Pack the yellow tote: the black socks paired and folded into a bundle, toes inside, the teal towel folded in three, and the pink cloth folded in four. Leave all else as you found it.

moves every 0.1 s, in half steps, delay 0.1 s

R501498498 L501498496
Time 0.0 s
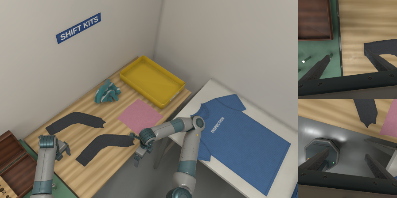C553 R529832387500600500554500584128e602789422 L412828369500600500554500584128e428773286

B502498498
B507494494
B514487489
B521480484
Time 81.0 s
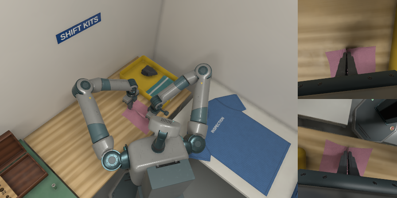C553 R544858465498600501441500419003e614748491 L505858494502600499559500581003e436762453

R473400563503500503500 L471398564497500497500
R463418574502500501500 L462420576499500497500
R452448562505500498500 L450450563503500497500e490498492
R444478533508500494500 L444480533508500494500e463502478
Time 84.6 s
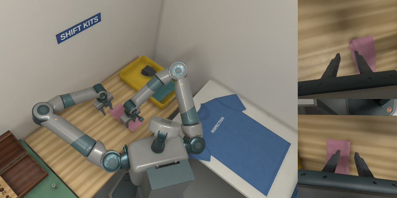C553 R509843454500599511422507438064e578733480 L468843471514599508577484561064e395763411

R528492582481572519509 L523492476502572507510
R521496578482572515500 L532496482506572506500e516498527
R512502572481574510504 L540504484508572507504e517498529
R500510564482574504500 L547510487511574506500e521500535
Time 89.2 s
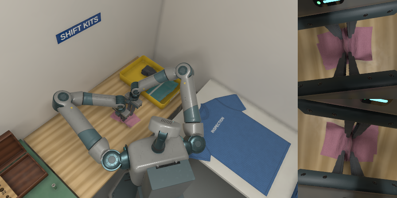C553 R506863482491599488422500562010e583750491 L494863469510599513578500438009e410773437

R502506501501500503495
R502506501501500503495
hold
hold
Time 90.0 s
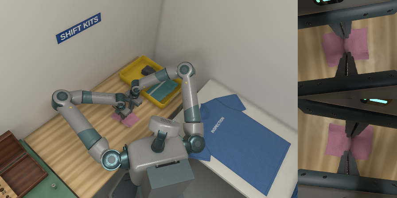C553 R505853483490599488422499563003e587745489 L494853469510599512578500437004e409767434

R505384523501502503500 L505386523503502503500
R508396543503502503500 L507396545504502506500
R509412569506502506500 L509412569506500508500
R511426587507502509500 L512424585507500511500
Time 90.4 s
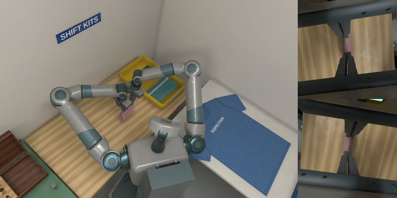C553 R506833490488599490423497564003e594738486 L495834476508599514577503436004e413756433

R512436598509500512500 L512434596509498512500e557464531
R513440600510500512500 L513440600510498512500e560468534
R514442603510500512500 L512442602510498512500e562472535
R512442602511500510500 L512442602511498510500e564476536
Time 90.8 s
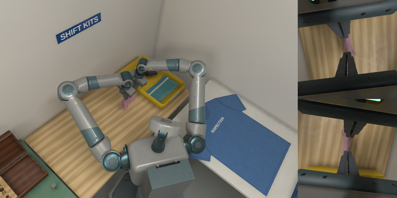C553 R508822508480598495424488564003e601739487 L497822494500598519577512437004e424749438

R512442602511500510500 L512442602511498510500
R510446597511500510500 L510446597511498510500
R508462567 L506462566
hold
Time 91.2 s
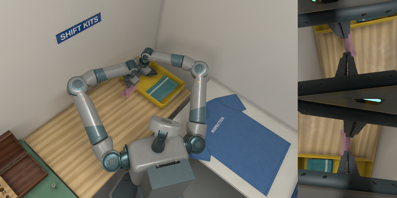C553 R510813525475597500425480563003e604741488 L499813511495597524577519439004e434746444

hold
R499496497
L499498497
hold
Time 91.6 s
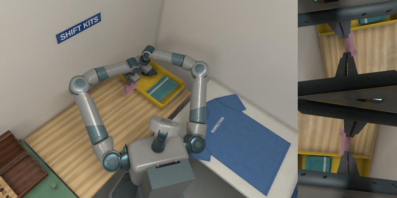C553 R510812526474597501425479563003e604741488 L499813512494597525577520439004e435746444

hold
hold
hold
hold
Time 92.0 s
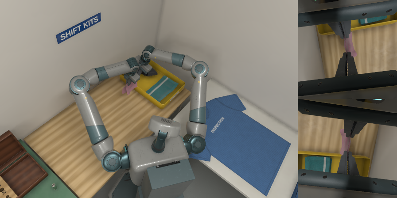C553 R510813526474597501425479563003e604741488 L499813512494597525577520439004e435746444

hold
hold
hold
hold
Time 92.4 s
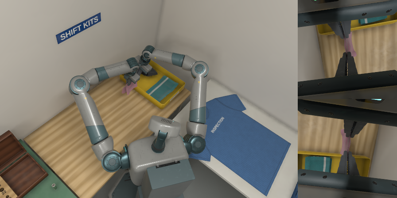C553 R510813526474597501425479563003e604741488 L499813512494597525577520439004e435746444

hold
hold
hold
hold
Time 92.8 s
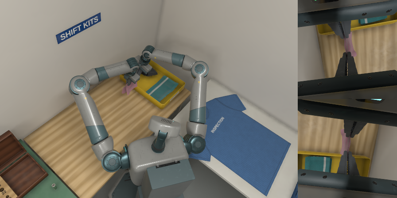C553 R510813526474597501425479563003e604741488 L499813512494597525577520439004e435746444

hold
hold
hold
hold
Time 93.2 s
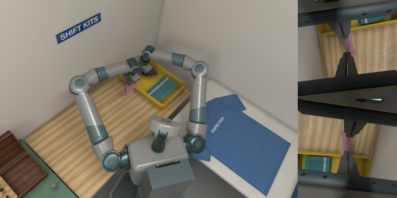C553 R510813526474597501425479563003e604741488 L499813512494597525577520439004e435746444

hold
hold
hold
R502500541504502506500 L502500541504498506500
R505502587507502509500 L504502584507498511500e556512539
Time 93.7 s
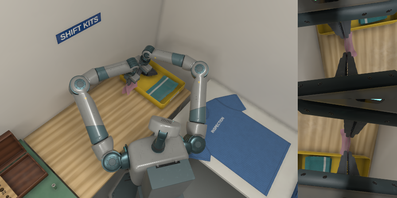C553 R510813526474597501425479563003e604741488 L499813512494597525577520439004e435746444

R508506620510502512500 L507506617510498514500e577518551
R510508627510502512500 L508506626510500512500e581522552
R508506626512502513500 L506504625512500513500e586528552
R505502623512502513500 L506502621512500513500e590534551
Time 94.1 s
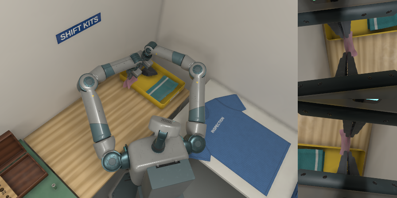C553 R511814544468595505427472562003e603748492 L499814530488595529576528441004e446748452

R506502621512502513500 L506502621512498513495e598540548
R506506621513502511500 L504506620512498513500e604548548
R505520617513502511500 L501518615512498513500e603556543
R501536604513502511500 L499534604512500513500
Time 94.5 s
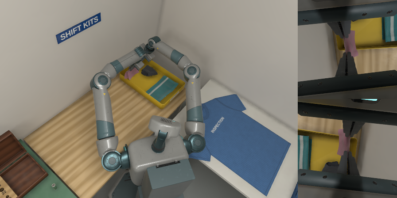C553 R512815569460591511430462560003e593761497 L501815555480592535574538444003e467757462

R498560576511504510500 L494558576511500510500
R494578547 L489578547510500508500
R493590521507502505500 L488592521506500506500
R496590505 L494592504504500506500e499552515
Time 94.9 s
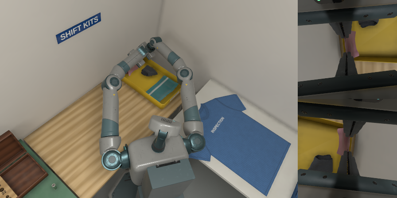C553 R511827582455588516433455559003e589773501 L500826569475588540572545446003e474767467

R518574485 L515576482e499532508
R540554465 L539556463e501516504
R556540450 L554542449e504506501
R563536444 L560538445499500497500e508506503
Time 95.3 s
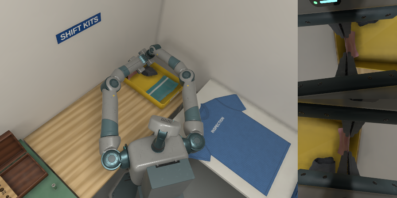C553 R514840580455587518433454559003e602775502 L504840566473587541571547447003e473770468

R559542447497500497500e572494494 L557544448496500494500
R555548452495500496500 L554550451
R550552456494500494500 L548554456494500494500
R547554457496500494500 L545556457
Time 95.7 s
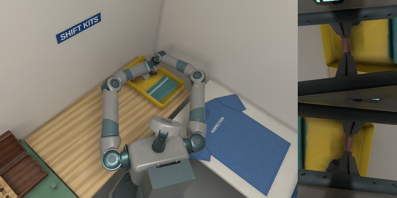C553 R524847572455588517433455559003e613773501 L513847559475588540572545447003e474771468

R544554460496500494500 L542556460495500496500
R541550464 L539552463497500497500
R527536473497500497500 L524534475497500497500
L510516484
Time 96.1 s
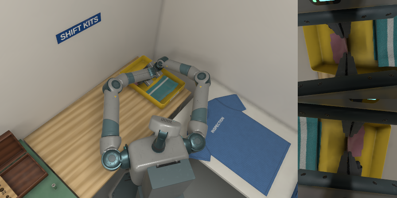C553 R532857566458590515432458560003e621775500 L521857552477590538573542445003e476775469

R503502492
R499498496501500498500 L498500495
R501496496
hold
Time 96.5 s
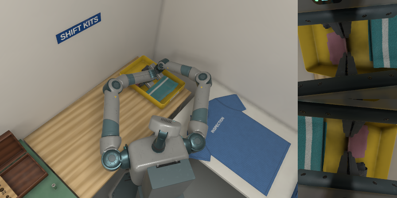C553 R533860564459590514431459560003e622775499 L522859550478590538573541445003e476776470

R501496498500500500510 L499498497500500500510
R501496496500500500507 L499498496500500500507
R503498492500500500507 L502498494500500500507
R503496491 L505496493
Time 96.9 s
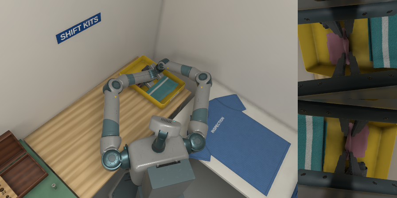C553 R534859565458590514431459560010e623775499 L522860550478590538573541445010e476776470

R508494490 L508494490
R523480478 L523480478e516484497
R538460465499500497500 L538460465499500497500
R544428460496500494500 L544428460498500495500
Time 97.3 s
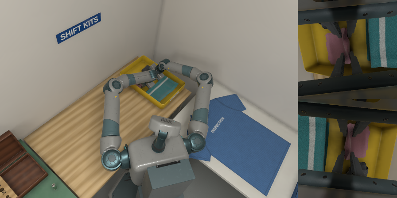C553 R536859563459590514431459560020e625774499 L524859549478590537573541445020e477775469

R539404463493500491504 L539406463493502491504
R527390472491498488500 L522392463491502490500
R521390478491498488513 L507390456490502488513e481444482
R519402481493498491500 L492404433493500491500e461434473
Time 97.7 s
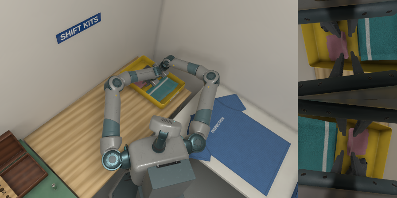C553 R543844557463592511430464561024e631765494 L531844542482592535574536443024e477766467

R523420483496500494513 L480418412496500494514
R523432483e507470486 L472434394
R524440485498500499514e512474485 L469440391498500499513
R522440485 L465444390
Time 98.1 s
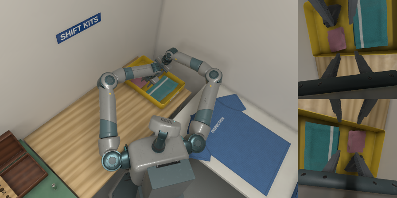C553 R548827554466594508428469562063e633756490 L528827526486594532575531442063e464751459

R522446485 L468446395
R515462488 L476464425
L488482462
hold
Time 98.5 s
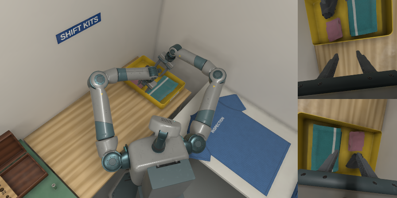C553 R551819552466594507428469562064e636753488 L524819511486594532575531442064e457744453

hold
hold
hold
hold
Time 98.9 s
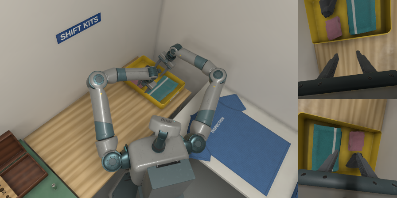C553 R551819552466594507428469562064e636753488 L524819510486594531575531442064e457744453

R497496497
R495496496 L497498497
hold
R498496495 L496496494
